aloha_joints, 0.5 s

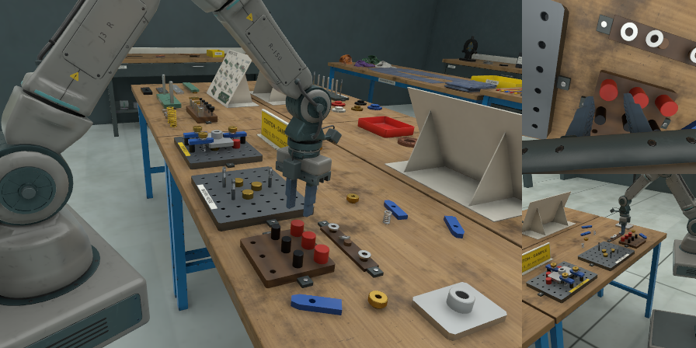R joints 8 31 -11 108 8 42 -23, 525 -134 87, 0 0 -100, -1 -100 0, 38. Torso joints 541. Base. Camera -43 -583 460, 65 65 -39, 72 -70 3
[0.135, 0.540, -0.186, 1.892, 0.146, 0.725, -0.398, 0.34, 0.541, 0.000, 0.000, 0.000]

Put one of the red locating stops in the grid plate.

[0.156, 0.610, -0.163, 1.914, 0.168, 0.626, -0.419, 0.34, 0.541, 0.000, 0.000, -0.001]
